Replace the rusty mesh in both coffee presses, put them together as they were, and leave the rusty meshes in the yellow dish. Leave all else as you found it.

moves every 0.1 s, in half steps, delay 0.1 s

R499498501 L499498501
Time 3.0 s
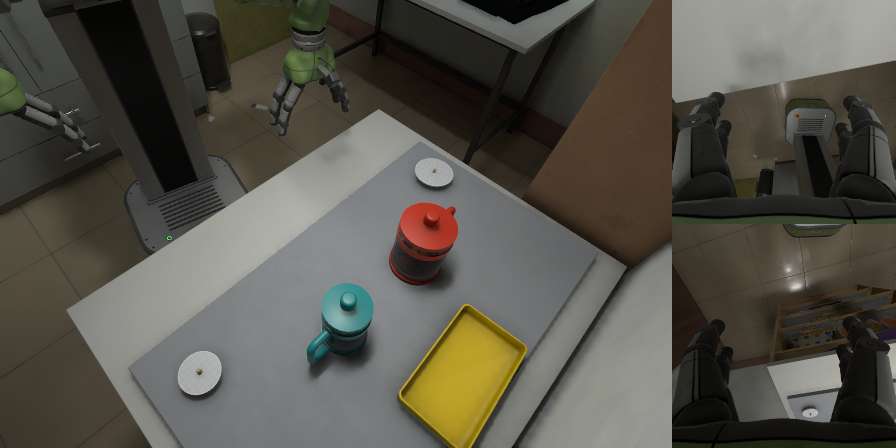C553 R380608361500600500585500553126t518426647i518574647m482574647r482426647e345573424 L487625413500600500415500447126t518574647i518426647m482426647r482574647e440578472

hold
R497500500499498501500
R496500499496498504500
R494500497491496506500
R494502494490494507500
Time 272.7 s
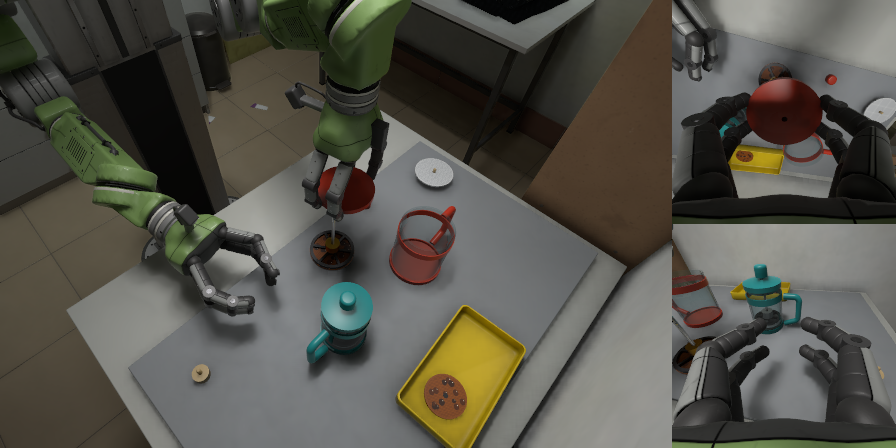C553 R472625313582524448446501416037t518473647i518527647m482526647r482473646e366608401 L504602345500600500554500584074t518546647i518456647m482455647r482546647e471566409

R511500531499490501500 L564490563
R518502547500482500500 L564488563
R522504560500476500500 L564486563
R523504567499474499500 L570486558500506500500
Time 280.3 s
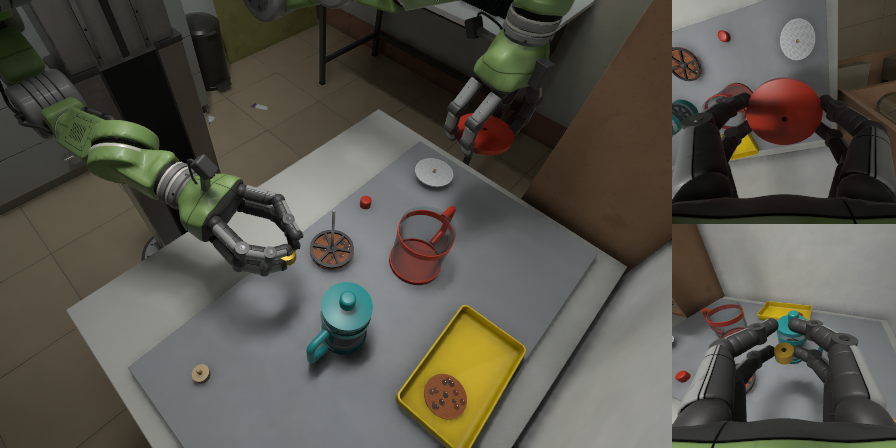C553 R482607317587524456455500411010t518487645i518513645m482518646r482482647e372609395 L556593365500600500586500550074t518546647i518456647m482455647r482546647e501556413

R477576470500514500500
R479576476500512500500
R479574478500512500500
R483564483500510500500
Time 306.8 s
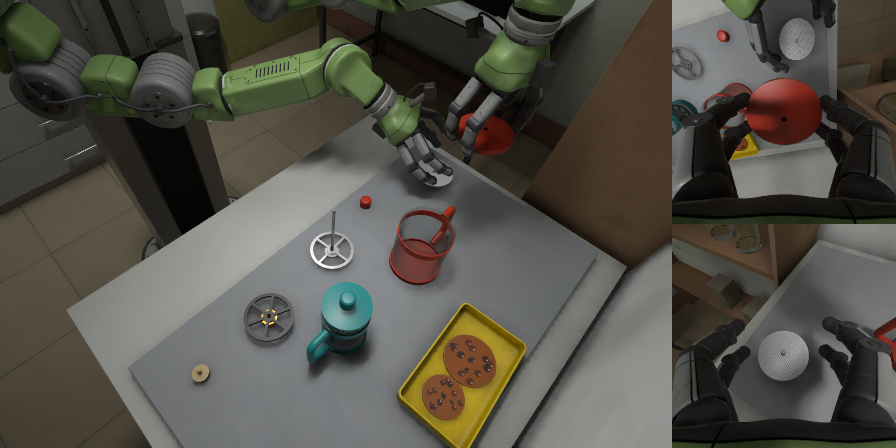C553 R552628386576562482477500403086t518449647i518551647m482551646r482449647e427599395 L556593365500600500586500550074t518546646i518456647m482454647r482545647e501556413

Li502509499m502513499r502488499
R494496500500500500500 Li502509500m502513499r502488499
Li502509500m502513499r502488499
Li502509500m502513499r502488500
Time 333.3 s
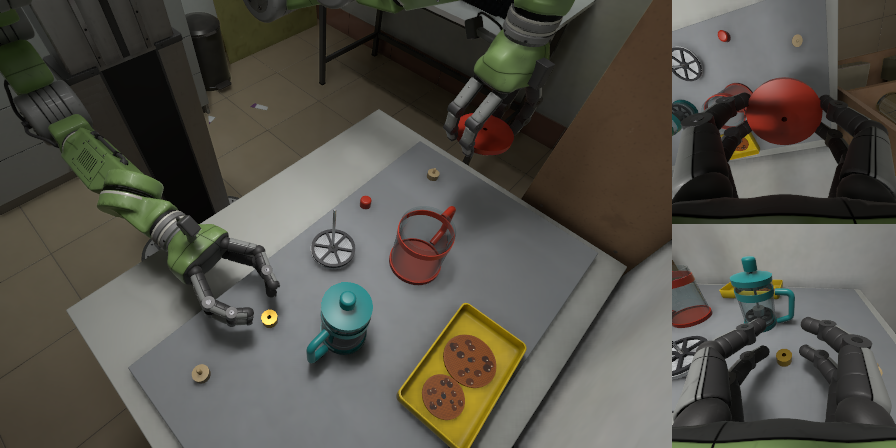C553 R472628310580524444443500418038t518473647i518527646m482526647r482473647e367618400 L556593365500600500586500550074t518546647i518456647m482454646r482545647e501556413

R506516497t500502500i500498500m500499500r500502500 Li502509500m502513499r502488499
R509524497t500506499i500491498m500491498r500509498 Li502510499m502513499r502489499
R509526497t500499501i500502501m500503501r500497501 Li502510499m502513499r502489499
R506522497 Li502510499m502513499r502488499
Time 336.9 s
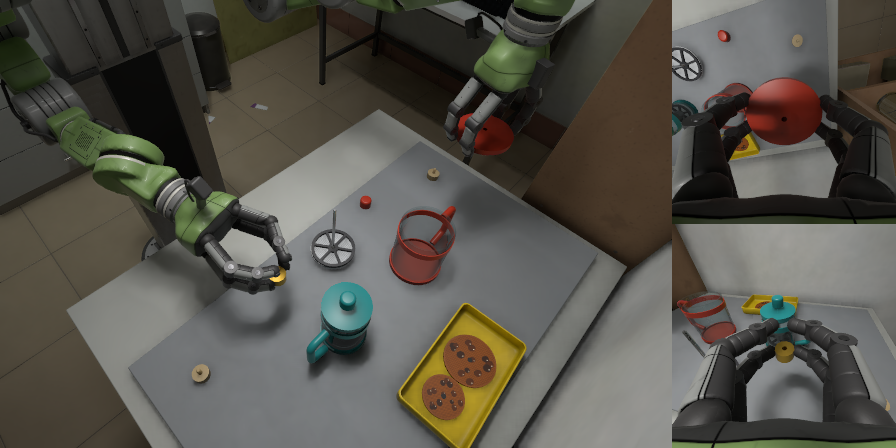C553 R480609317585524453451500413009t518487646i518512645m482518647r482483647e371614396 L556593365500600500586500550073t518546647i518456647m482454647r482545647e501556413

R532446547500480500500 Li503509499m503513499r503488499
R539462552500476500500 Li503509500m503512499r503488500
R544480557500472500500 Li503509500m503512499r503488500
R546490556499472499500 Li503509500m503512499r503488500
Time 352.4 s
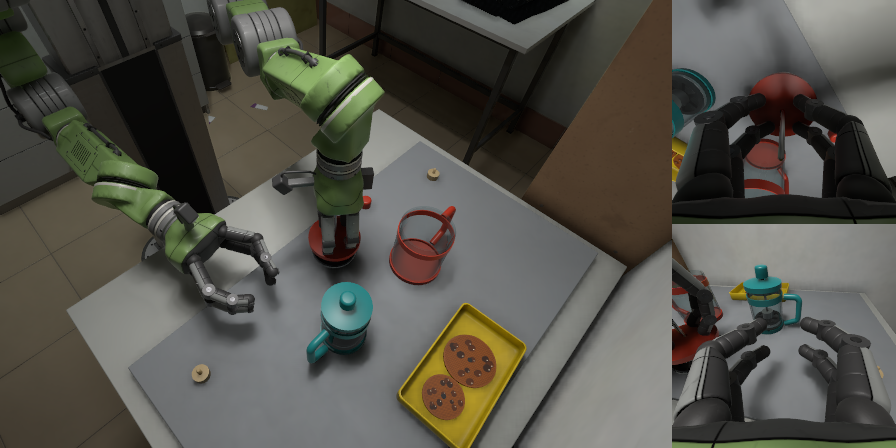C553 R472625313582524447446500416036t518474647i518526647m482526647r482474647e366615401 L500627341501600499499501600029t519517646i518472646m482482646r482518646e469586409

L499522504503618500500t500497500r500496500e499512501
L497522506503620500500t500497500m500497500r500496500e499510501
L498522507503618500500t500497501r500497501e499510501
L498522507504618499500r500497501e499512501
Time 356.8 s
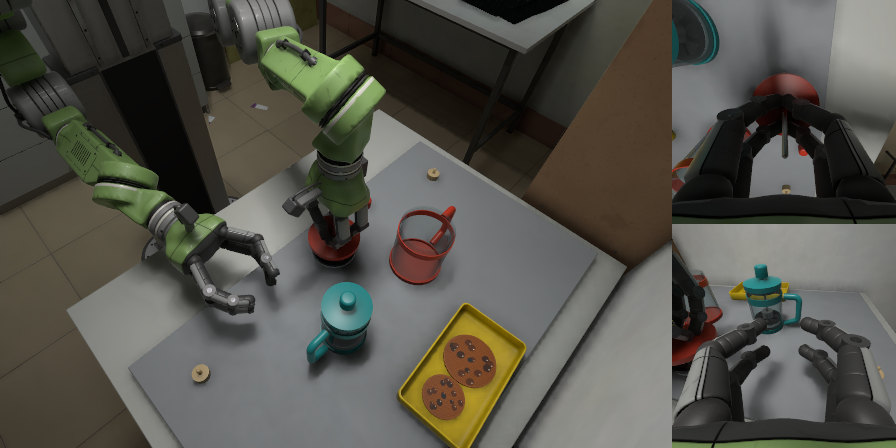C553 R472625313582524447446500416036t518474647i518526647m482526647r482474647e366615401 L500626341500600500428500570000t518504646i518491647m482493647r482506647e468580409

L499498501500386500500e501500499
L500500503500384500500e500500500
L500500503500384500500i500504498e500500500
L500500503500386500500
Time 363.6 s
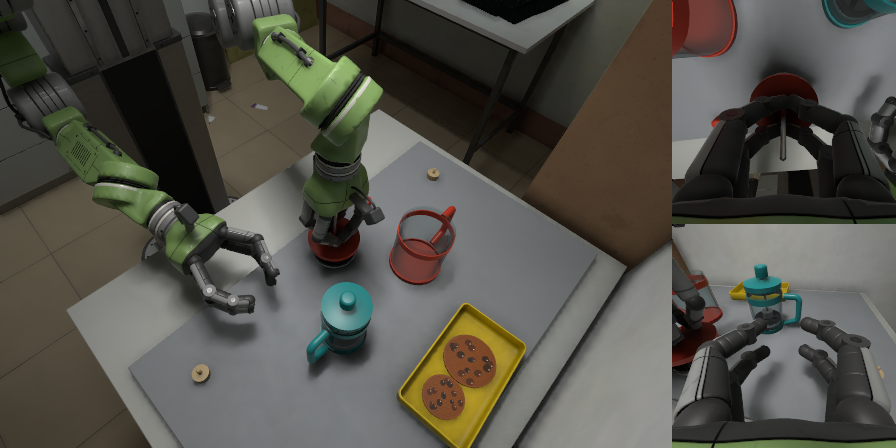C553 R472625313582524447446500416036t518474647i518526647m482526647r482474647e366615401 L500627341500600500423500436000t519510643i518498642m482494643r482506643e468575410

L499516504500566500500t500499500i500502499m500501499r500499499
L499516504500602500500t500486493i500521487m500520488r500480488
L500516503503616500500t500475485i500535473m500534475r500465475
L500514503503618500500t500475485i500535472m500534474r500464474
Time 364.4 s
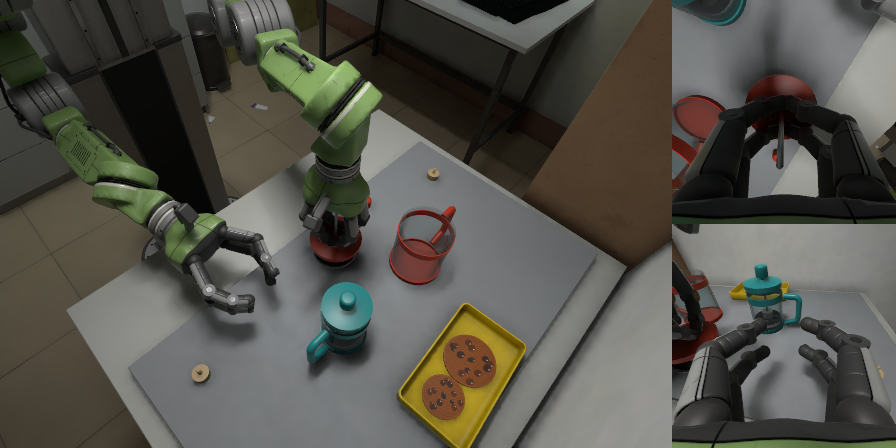C553 R472625313582524447446500416036t518474647i518526647m482526647r482474647e366615401 L500629341500600500415500553000t519506641i518497642m482496641r482505641e468582410

L497512503503618500500
L497512503503618500500m500535475r500464475
L497512503501618499500t500476486i500537472
L497514503501618499500m500535474
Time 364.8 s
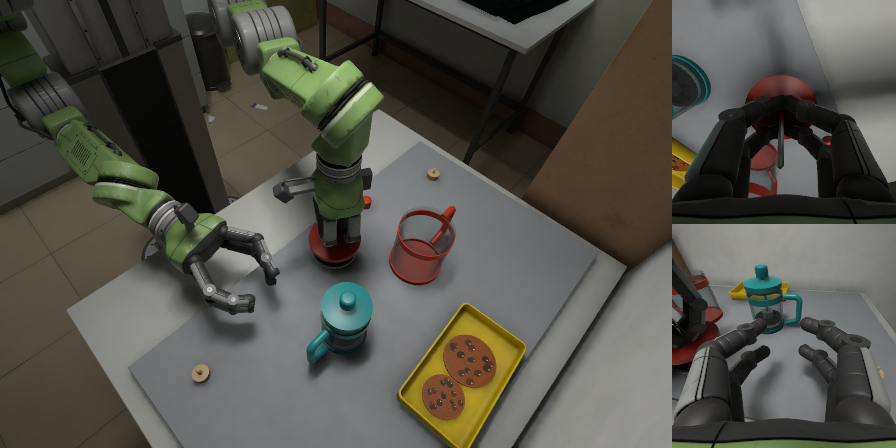C553 R472625313582524447446500416036t518474647i518526647m482526647r482474647e366615401 L500628341500600500486501599000t519506642i518497642m482496642r482505642e469585409

L497514503503618500500i500538471r500464473e501512499
L497514503501618501500t500476485e499504501
L499514504501618501500e497506503
L499514504503618500500e497508503
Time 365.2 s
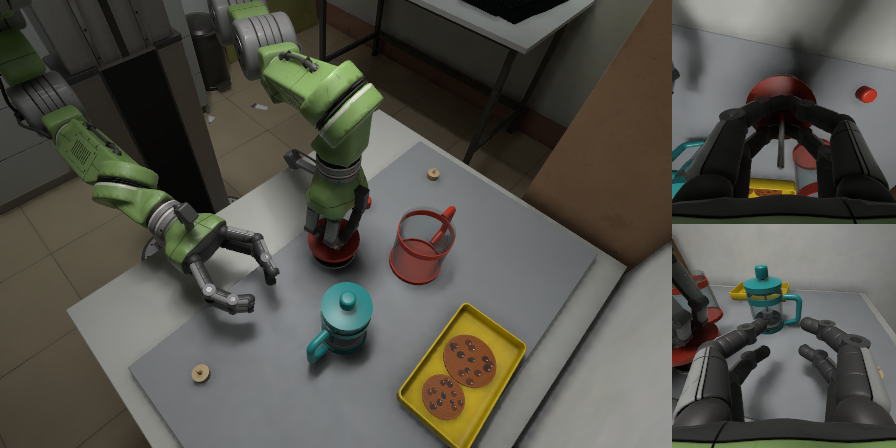C553 R472625313582524447446500416036t518474647i518526647m482526647r482474647e366614401 L500628341500600499567500574000t519506642i518497643m482496642r482505642e469587408

L497514503501618499500e497510503
L496514504500618500500e497510503
L497514506501618501500e499510501
L499514504501620501500e499508501
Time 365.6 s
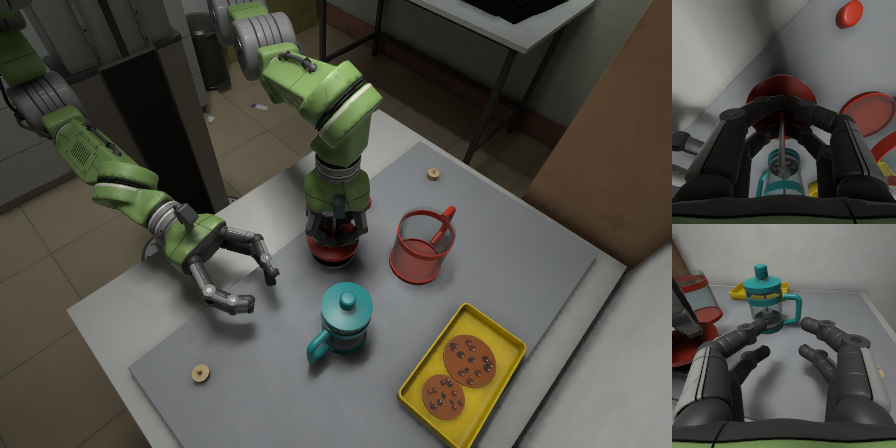C553 R472625313582524447446500416036t518474647i518526647m482526647r482474647e366615401 L500628341501600499599499485000t519506642i518497643m482496642r482505642e469587408

L499514504503618500500e499508501
L500514506503618500500e499510501
L500514506501618501500e500510503
Re500498500 L500514506501618501500e501514501
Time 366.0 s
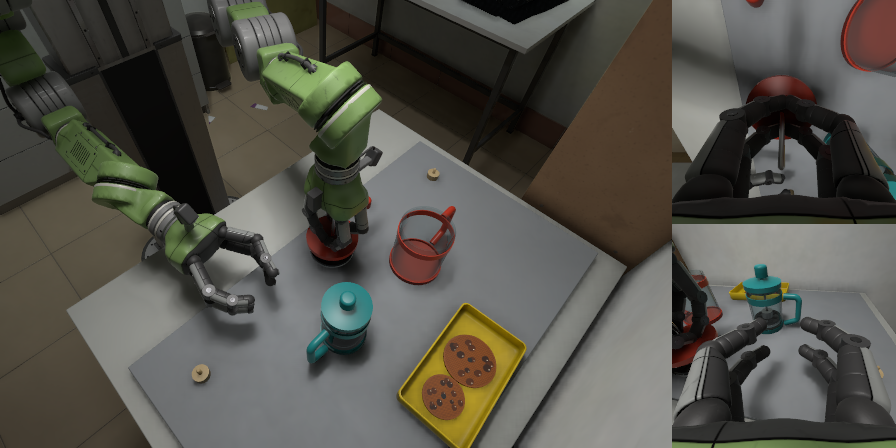C553 R472625313582524447446500416036t518474647i518526647m482526647r482474647e366615401 L500628341500600500552499414000t519506642i518497643m482496642r482505642e469587408

L501514507501618499500
L500508506501596499500
L501494504501550501500
L500484503501516501500
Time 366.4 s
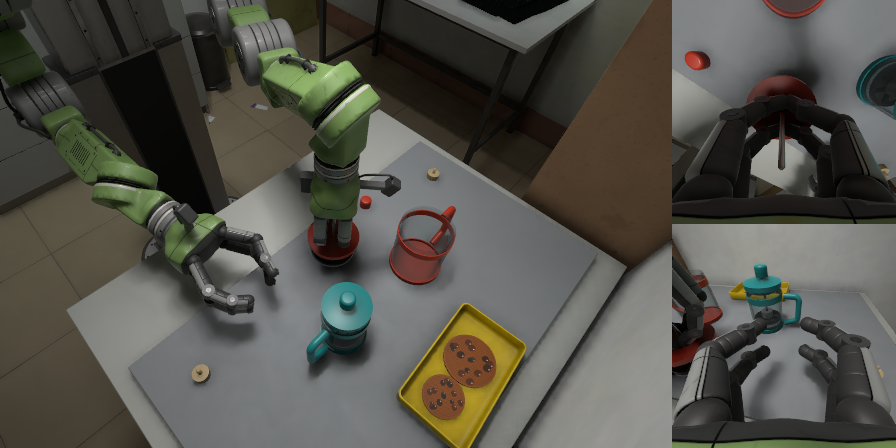C553 R471625313582524447446500416036t518474647i518526647m482526647r482474647e366614401 L500628341501600499484500401000t519506642i518497643m482496642r482505642e469590408

Lt500475484m500536473
hold
hold
hold
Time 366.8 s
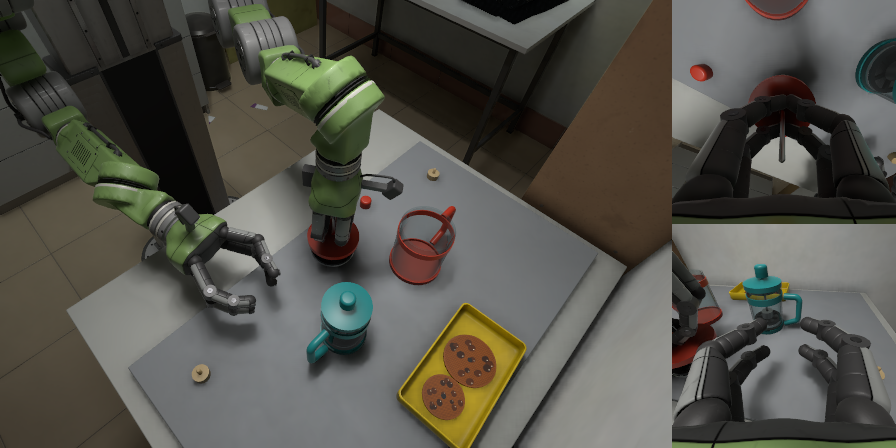C553 R472625313582524447446500416036t518474647i518526647m482526647r482474647e366614401 L500627341500600500478500403000t519507643i518498643m482496642r482505642e469588408

hold
hold
Lt499476485i500535472m500534475r500465475
L500498503t499482489i500528480m500527482r500473482
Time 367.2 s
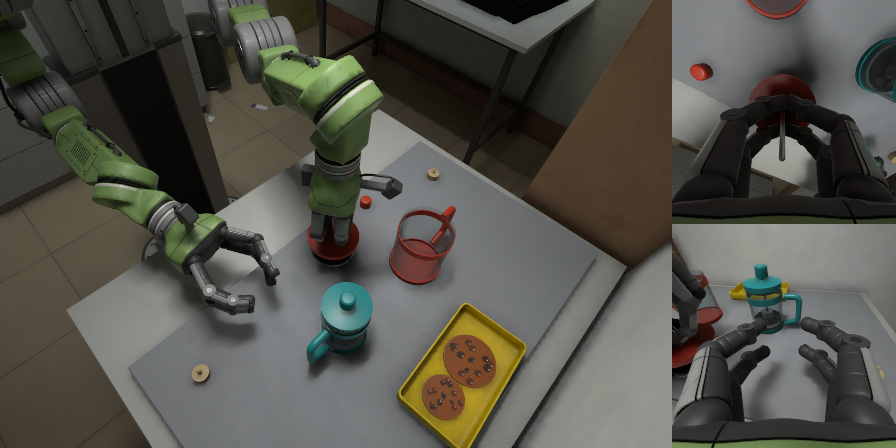C553 R472625313582524447446500416036t518474647i518526647m482526647r482474647e366614401 L500627341500600500478500403000t519507643i518498643m482496642r482505642e469588408

Lt500489494i500520487m500518489r500481489
Lt500495497i500512493m500509494r500490494
Lt500502500i500502499m500500499r500499500
Lt500506502i500495502m500494502r500506502
L499498501500492500500i500495502
L499498504500452500500
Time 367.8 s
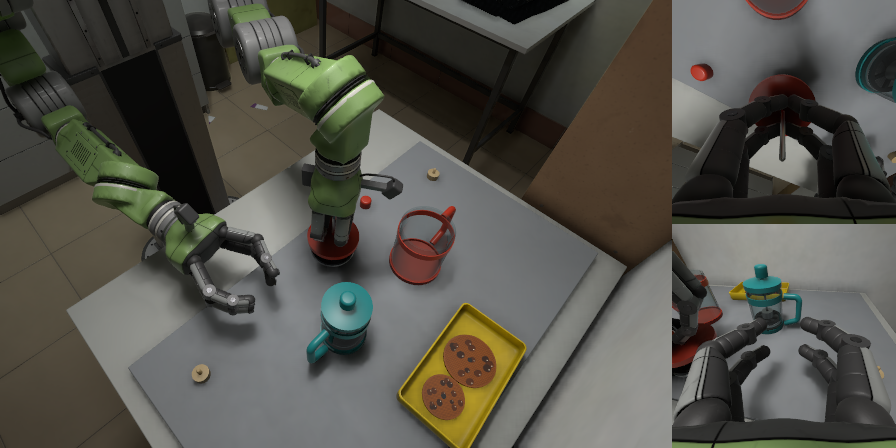C553 R472625313582524447446500416036t518474647i518526647m482526647r482474647e366614401 L500626341500600500477500403000t518511644i518497644m482493643r482507643e469588408

L497500506500408500500t500489494i500515491m500515492r500485492
Re501502499 L499500504500388500500t500476486i500532477m500532479r500467479e496470510
L500498503500386500500t500471482i500537469m500537471r500462471
L500498503500386500500t500479488i500528479m500528480r500472480
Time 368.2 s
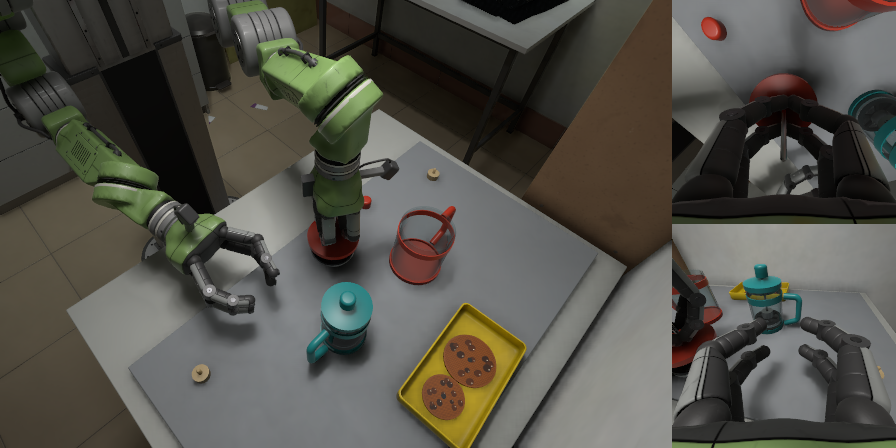C553 R472625313582524447446500416036t518474647i518526647m482526647r482474647e366615401 L500627341500600500535500406000t518509642i518499642m482495642r482506642e468584409

L500500503500386500500t500486493i500520488m500520488r500480488e500488503
L499498501499384499500t500493496i500511494m500511494r500489494e501498499
L500498503500384500500t500500499i500502499m500502499r500499499
L500498503500386500500t500507502i500493503m500493503r500508503e499496501
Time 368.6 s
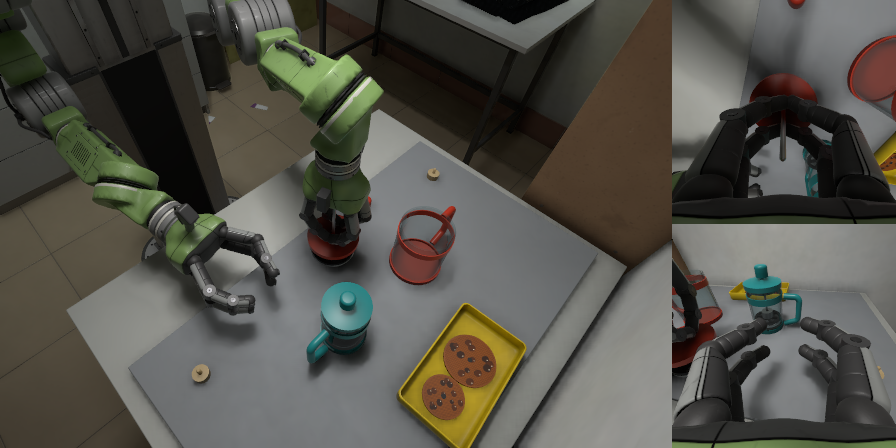C553 R472625313582524447446500416036t518474647i518526647m482526647r482474647e366615401 L500627341500600500594500467000t518509643i518498642m482495642r482505642e468581410

L499498501500386500500i500493503m500493503
L499500501500386500500
L500498503499386499500t500489495i500515492m500515492r500485492
L499500504500384500500t500475486i500532477m500533478r500467478
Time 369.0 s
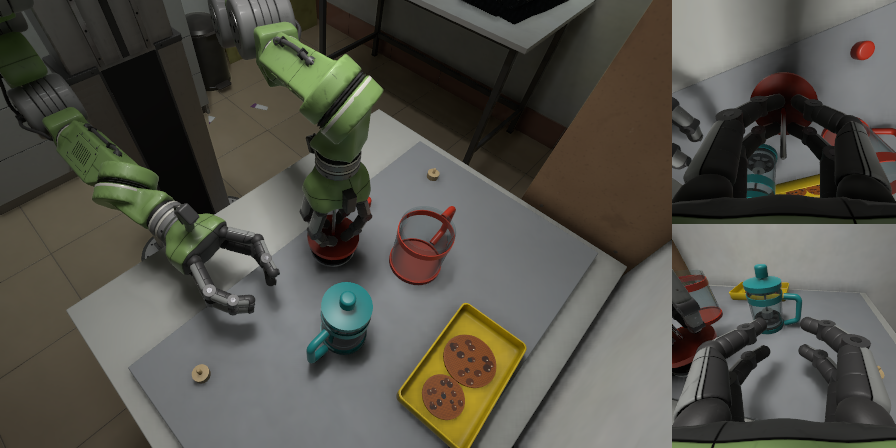C553 R472625313582524447446500416036t518474647i518526647m482526647r482474647e366615401 L500627341500600500580500560007t518515644i518492645m482489645r482512644e468576411

L499498501499384501500t500471482i500538469m500538471r500461471
L499498501499386501500t500477486i500530476m500530477r500469478
L500500503500386500500t500484491i500522485m500523486r500477486
L500500503500386500500t500491495i500514492m500514492r500486493
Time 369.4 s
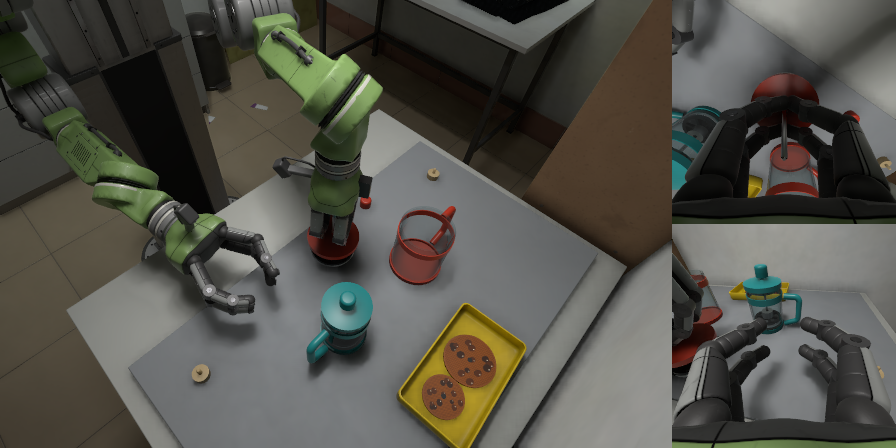C553 R472625313582524447446500416036t518474647i518526647m482526647r482474647e366615401 L500627341500600500516500599000t518508642i518499641m482496641r482505641e468574411

L499498501500386500500t500498499i500505498m500505498r500495498
L500498503500384500500t500504501i500496502m500496502r500504502
L500498503500384500500t500507503i500491504m500492504r500509504
L500500503500386500500t500506502m500493503
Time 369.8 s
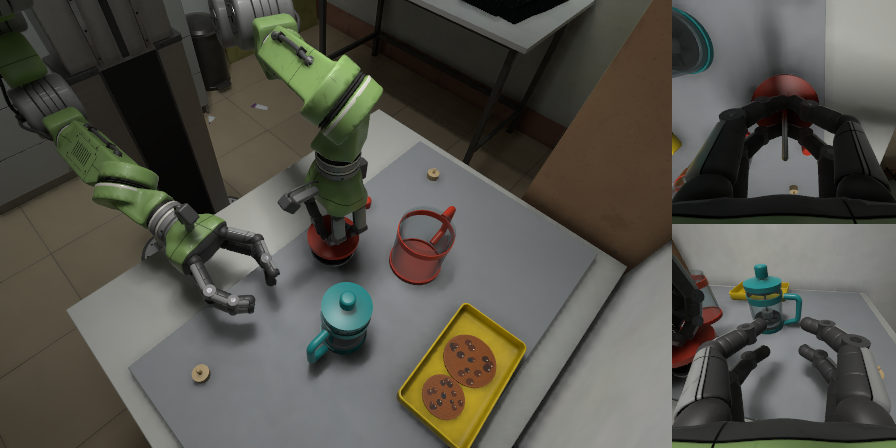C553 R472625313582524447446500416036t518474647i518526647m482526647r482474647e366615401 L500627341500600500427500568000t518512643i518497642m482493643r482508642e468574411

L499500501499386499500t500497499i500503498m500504498r500496498
L499500501499384499500t500481491i500525485m500525486r500475486
L499498504500384500500t500470482i500539470m500539471r500461471
L499498504500384500500t500475484r500466474
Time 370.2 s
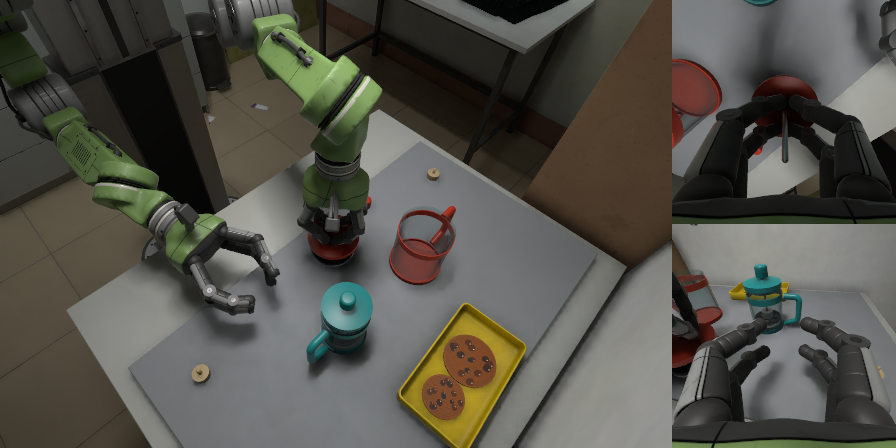C553 R472625313582524447446500416036t518474647i518526647m482526647r482474647e366615401 L500627341500600500400500498000t518510642i518498642m482495642r482506642e468575411

L500500503500394500500t500481489i500525481m500526482r500474482
L500512503500434500500t500488493i500517488m500518489r500482489
L500522503500484500500t500494497i500509495m500509495r500491495
L499516504500546500500t500501500i500500501m500499500r500499500
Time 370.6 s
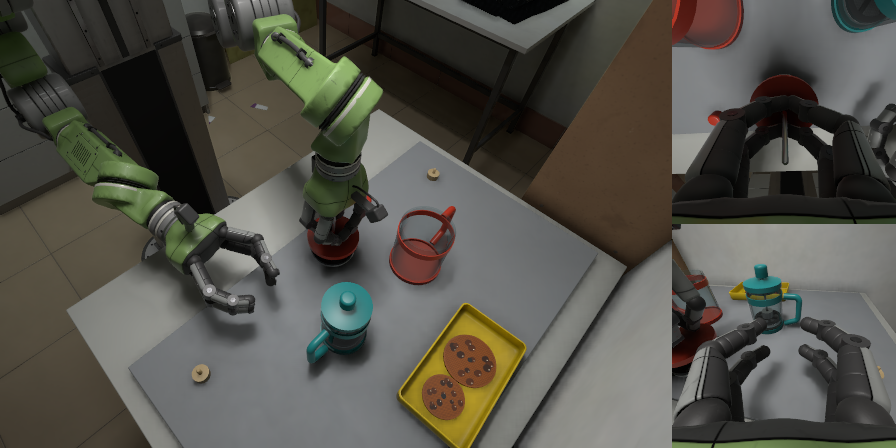C553 R472625313582524447446500416036t518474647i518526647m482526647r482474647e366615401 L500628341500600500426500433000t518509642i518499641m482496641r482505641e468575411

L499512504500594500500t500499500i500503499m500503499r500497499
L500512503500612500500t500486494i500521487m500520488r500479488
L500512503501616501500t500475485i500534472m500534474r500466474
L499512504503618500500i500534473m500534475r500466475
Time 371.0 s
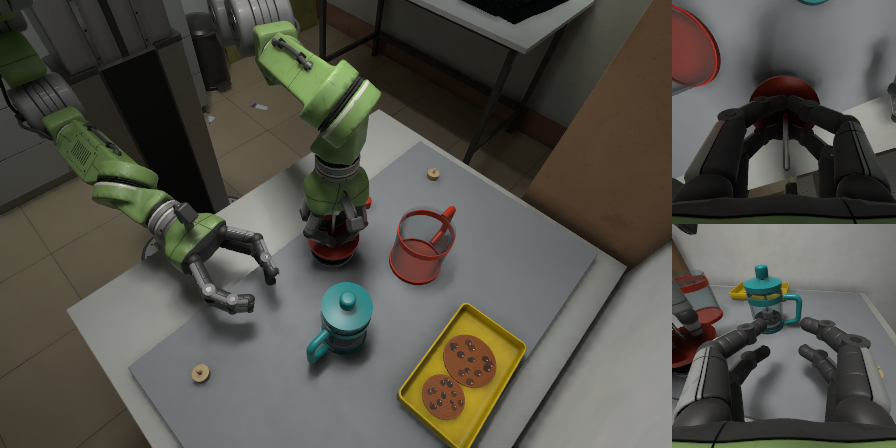C553 R472625314582524447446500416036t518474647i518526647m482526647r482474647e366615401 L500629341500600499402500481000t518508641i518498642m482495641r482506641e468579411

L499512504501618499500t500477486i500535473
L500510506501618499500t500477486m500534476r500466476
L500510506503618500500
L500512506503618500500t500476486i500536473
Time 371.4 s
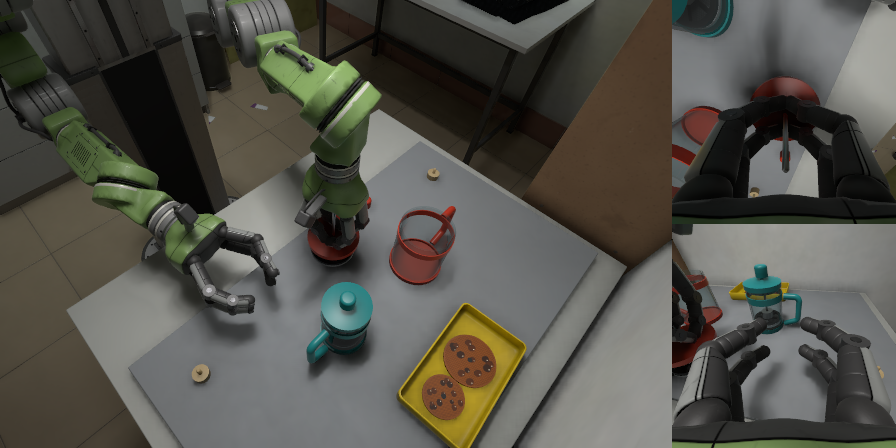C553 R472625313582524447446500416036t518474647i518526647m482526647r482474647e366615401 L500629341500600499423501564000t518506641i518497641m482496641r482505641e468583410

L500512506501618499500m500535475r500465475
L500512506501618499500
L501512504503618500500i500537472m500535474
L501512504503618500500t500476486r500464474
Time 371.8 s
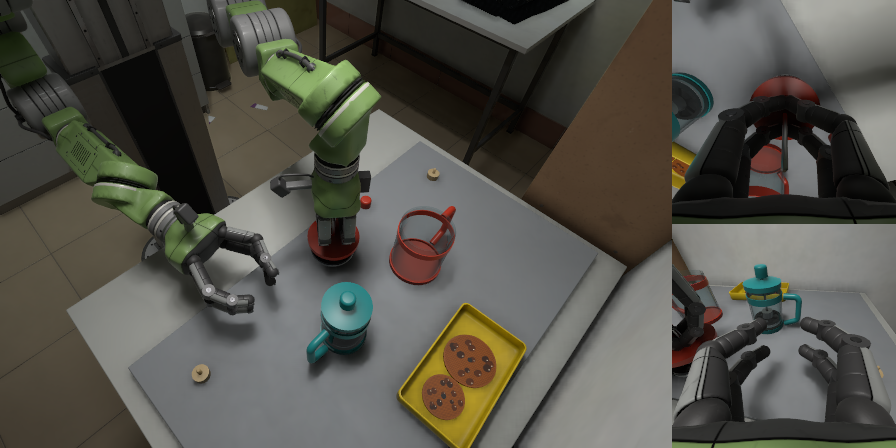C553 R471625313582524447446500416036t518474647i518526647m482526647r482474647e366615401 L499629341500600499511501599000t519506641i518497642m482496642r482505642e469587409

L501512504501618499500e499510501
L501512504501618499500e499506504
L501514504501616499500m500536473e500508503
L501514504500618500500i500538471e501510501
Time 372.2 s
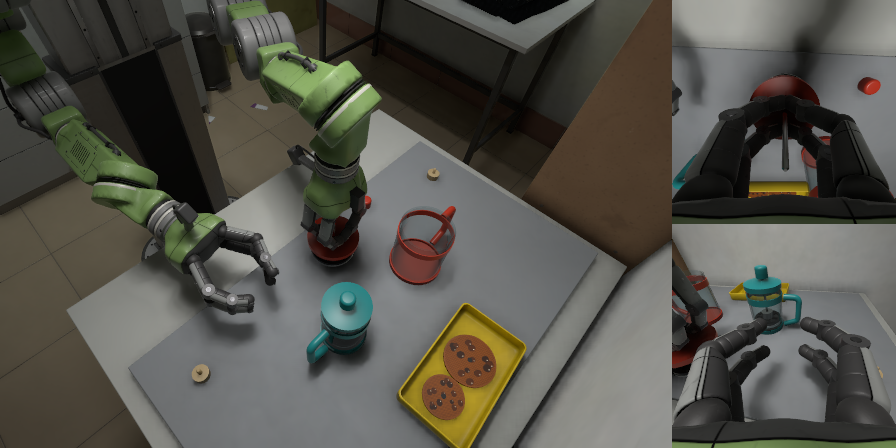C553 R472625313582524447446500416036t518474647i518526647m482526647r482474647e366615401 L499629341500600500577500564000t519506642i518497642m482496642r482505642e469587409

L501514504500618500500e500510503
L501514504500618500500e500510503
L501514504500618500500e499510501
L501514504500618500500e499508501
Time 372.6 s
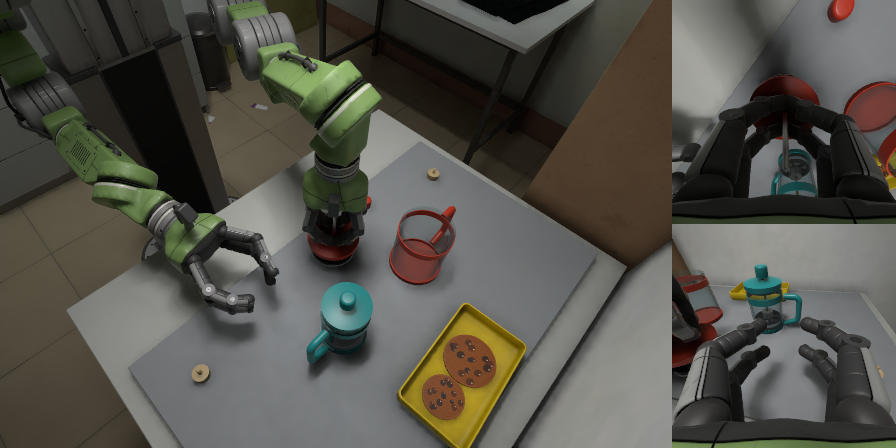C553 R472625313582524447446500416036t518474647i518526647m482526647r482474647e366615401 L500629341500600500598500483000t519506642i518497642m482496642r482505642e469588409

L500514503500618500500e499508501
L500514503500618500500e499510501
L500514503500618500500e499508501
L499514504503618500500
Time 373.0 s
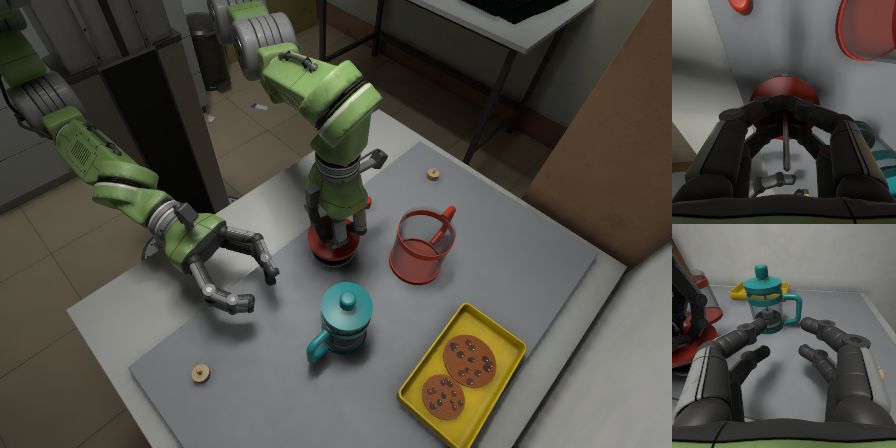C553 R472625314582524447446500416036t518474647i518526647m482526647r482474647e366615401 L500629341500600499550499413000t519506642i518497642m482496642r482505642e469588409

L499512504503610500500
L499498501501568501500
L499486501500526503500
L499484501t500475484
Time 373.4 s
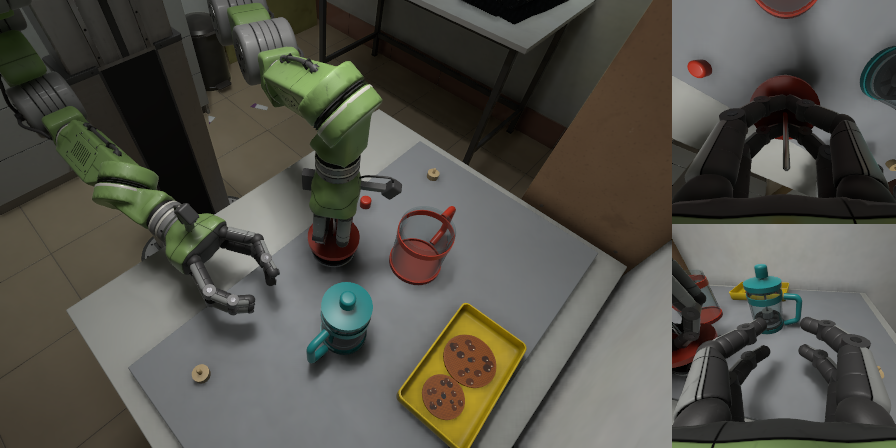C553 R472625313582524447446500416036t518474647i518526647m482526647r482474647e366615401 L500628341500600500480500402000t519506643i518497643m482496642r482505642e469589408

L497490503
hold
hold
hold
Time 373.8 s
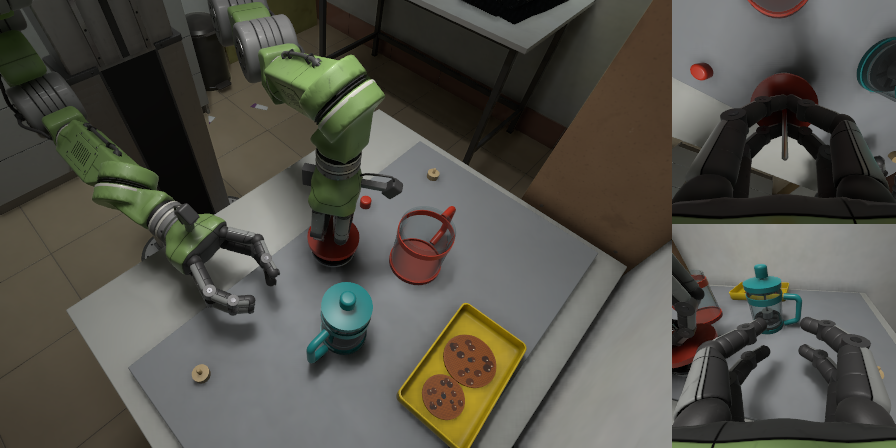C553 R472625313582524447446500416036t518474647i518526647m482526647r482474647e366615401 L500627341500600500478500403000t519507643i518498643m482496642r482505642e469588408

hold
Lm500535473r500464473
Lt500480488i500530478m500529480r500470480
Lt500486492i500522485m500521487r500478487
Lt500493496i500514492m500512493r500487493
Lt500500499i500504498m500503498r500497498
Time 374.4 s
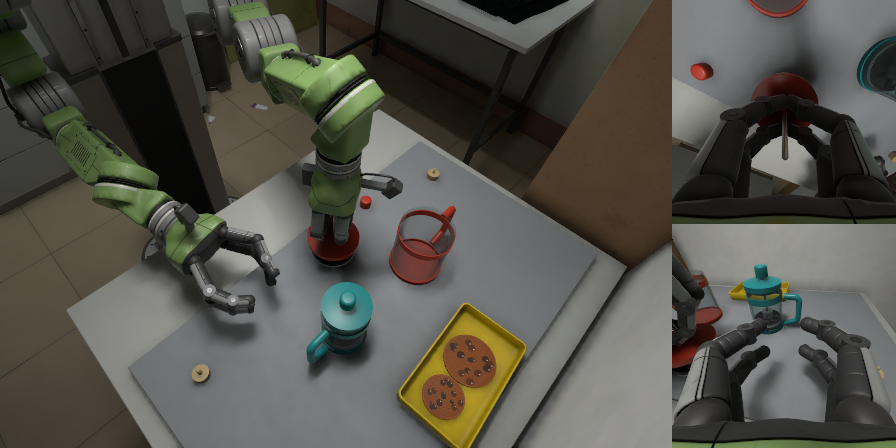C553 R472625313582524447446500416036t518474647i518526647m482526647r482474647e366615401 L500627341500600500477500403000t519508643i518498643m482496643r482505643e469588408

Lt500506501i500495502m500494502r500506502
L500500503500496500500i500494502m500494502r500506502
L499498501500460500500
L500498500500414500500t500492497i500511494m500511494r500488494
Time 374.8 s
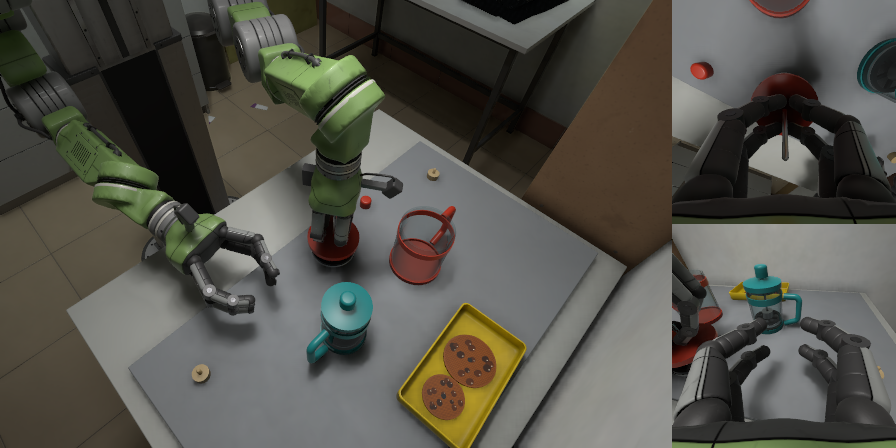C553 R472625313582524447446500416036t518474647i518526647m482526647r482474647e366615401 L500627341500600500490500401004t519514644i518493645m482490645r482511645e469587408

L500500500500392500500t500478489i500530480m500530481r500470481
L500500503501386499500t500471482i500538468m500539470r500461470
L500498503500384500500t500478487i500529478m500530479r500470479
L500498503499386499500t500485492i500521486m500521487r500479487
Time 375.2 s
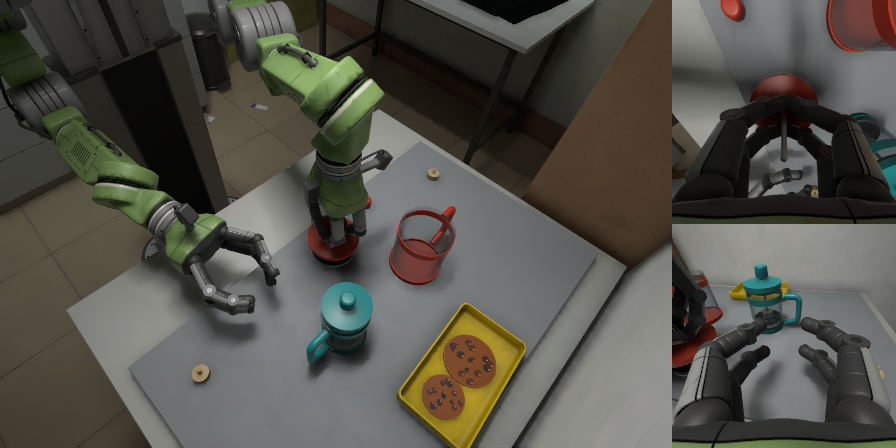C553 R472625313582524447446500416036t518474647i518526647m482526647r482474647e366615401 L500627341500600500560500420000t519508643i518499641m482496641r482505641e469583409

L500500503500386500500t500492495i500513492m500513493r500487493e499490501
L499500501500386500500t500499499i500504498m500503498r500497498e499500499
L499498501500386500500t500506502i500494503m500494503r500506503e501502499
L499498501500384500500t500506502i500492504m500492503r500507503e501500499
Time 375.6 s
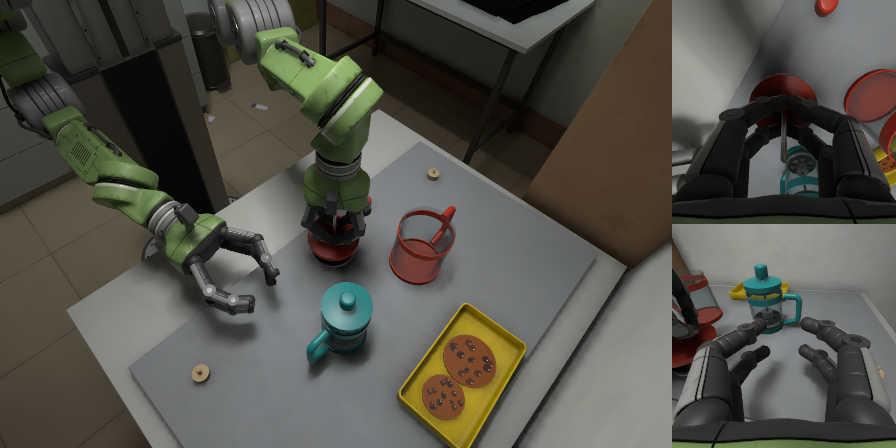C553 R472625313582524447446500416036t518474647i518526647m482526647r482474647e366615401 L500627341500600500600500505000t519511643i518497642m482494642r482507642e468580410

L500498503500384500500e501500499
L500498503500386500500t500492497i500510495m500511495r500489495e500500500
L499500501499386501500t500478488i500530479m500530481r500470481e501500499
L499500501499384501500t500470481i500539467m500539470r500461470e500500500
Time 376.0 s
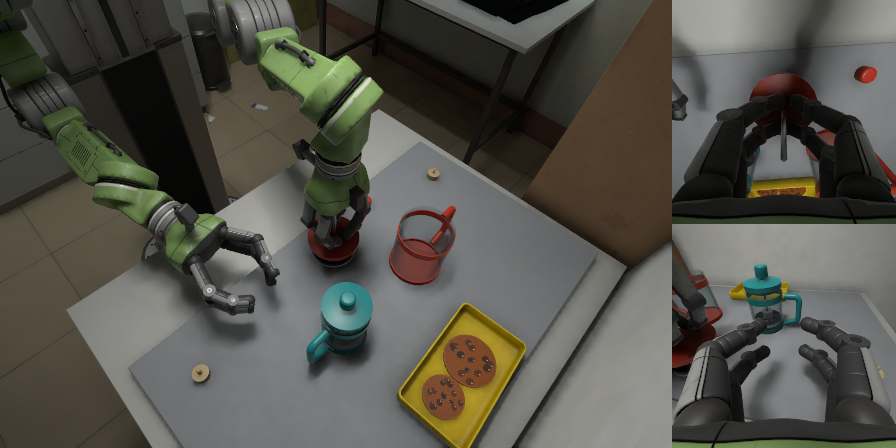C553 R472625313582524447446500416036t518474647i518526647m482526647r482474647e366615401 L500627341500600500569500573000t519510643i518497643m482494642r482507642e468580410

L499500504500384500500t500476485i500532474m500532475r500468475e501500499
L500498503500386500500t499483490i500524483m500524484r500476484e500502500
L500498503500386500500t499490494i500516490m500516491r500484491e501500499
L500498503500384500500t500496498i500507497m500507497r500493497e501500499
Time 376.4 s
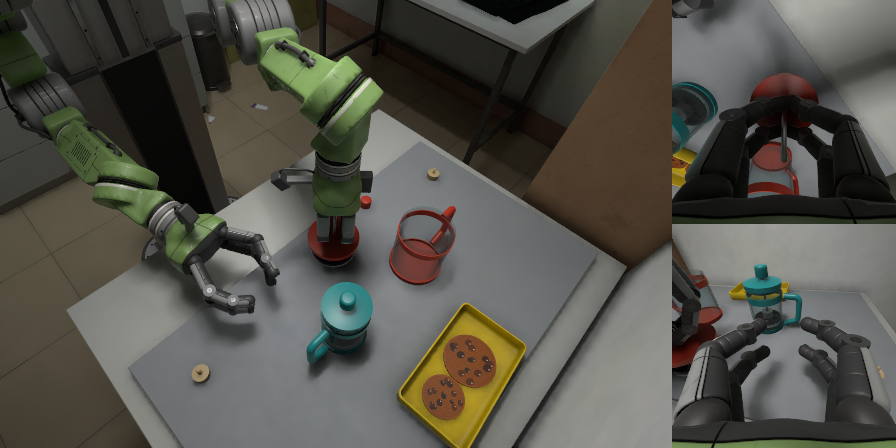C553 R472625313582524447446500416036t518474647i518526647m482526647r482474647e366615401 L500627341500600500488500599000t519509642i518499641m482495641r482505641e468581410

L499500501500384500500t500503501i500497502m500498502r500503502e500500500
L499500501500384500500t500507502i500491504m500492503r500509503e499502501
L500498503500386500500m500492503r500508503e499500501
L500498503499386499500t500494498i500508496m500508496r500492496e500500500
